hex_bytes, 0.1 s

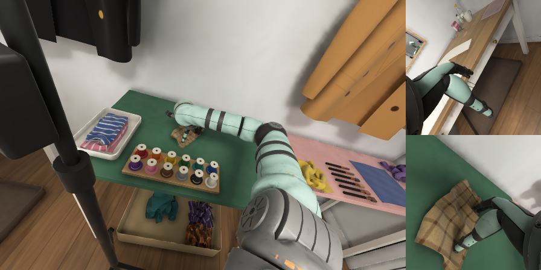R 72 485 555, 1 100 1, 62 -1 78, 81, tips 13 -11 103, 18 89 104, 3 91 105. L -540 329 32, 0 100 0, 89 0 -45, 81, tips 13 10 103, 18 -89 104, 3 -89 105. Base. Head -55 30. Camera 497, 17 63 76, 97 -26 0

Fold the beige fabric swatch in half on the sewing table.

8018037E98008008000008008008008008008008007F28008047FF800800800800000800800800800800800800800800800800800800800
